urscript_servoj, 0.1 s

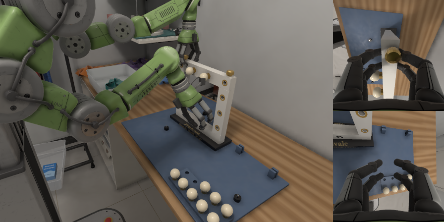R joints -18 -42 77 74 120 109 -114, 481 -178 988, 42 -30 -86, -3 -95 32, 25, tips 18 -21 147, 18 20 146, -18 20 147, -18 -20 147. L joints -8 29 62 22 120 147 -48, 622 120 1108, 2 0 -100, 100 6 2, 26, tips 19 23 144, 18 -19 143, -18 -19 143, -18 24 144. Torso joints 792. Base. Camera 40 -646 1391, 46 74 -50, 86 -52 2
servoj([-0.3153, -0.7377, 1.3461, 1.3001, 2.0935, 1.9101, -1.9849]) # right
rq_move(205) # right
set_thumb([0.018, -0.021, 0.147]) # right
set_index([0.018, 0.020, 0.146]) # right
set_middle([-0.018, 0.020, 0.147]) # right
set_ring([-0.018, -0.020, 0.147]) # right
servoj([-0.1436, 0.5065, 1.0856, 0.3895, 2.1003, 2.5668, -0.8381]) # left
rq_move(202) # left
set_thumb([0.019, 0.023, 0.144]) # left
set_index([0.018, -0.019, 0.143]) # left
set_middle([-0.018, -0.019, 0.143]) # left
set_ring([-0.018, 0.024, 0.144]) # left
set_torso([0.792])
set_base([0.000, 0.000, 0.0000])

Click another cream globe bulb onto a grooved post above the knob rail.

servoj([-0.1449, -0.6471, 1.4079, 1.0709, 2.1116, 2.0995, -2.2366]) # right
set_index([0.018, 0.020, 0.147]) # right
set_middle([-0.018, 0.021, 0.147]) # right
servoj([-0.1420, 0.5114, 1.0496, 0.3903, 2.1140, 2.5531, -0.8284]) # left
rq_move(231) # left
set_thumb([0.019, -0.017, 0.122]) # left
set_index([0.018, 0.028, 0.110]) # left
set_middle([-0.018, 0.027, 0.112]) # left
set_ring([-0.018, -0.028, 0.109]) # left
set_torso([0.791])
set_base([0.000, 0.000, 0.0005])
